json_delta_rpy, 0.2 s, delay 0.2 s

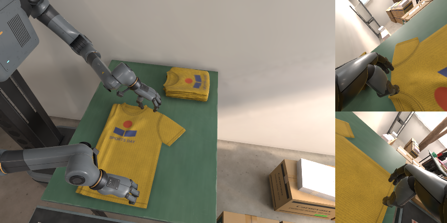R 616 -393 49, 0 0 -100, 100 0 0, 48, tips 17 15 124, 26 79 124, 6 79 125, -15 79 121. L 628 19 50, 0 -1 -100, -100 -1 0, 46, tips 17 -16 123, 26 -78 125, 6 -79 125, -16 -79 121. Base. Camera 799 -641 858, -7 62 -78, 99 14 2

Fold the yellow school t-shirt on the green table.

{"right": {"position": {"x": 0.1, "y": -0.7, "z": -7.5}}, "left": {"position": {"x": -0.7, "y": -0.5, "z": -7.5}, "grip": 0.49}}
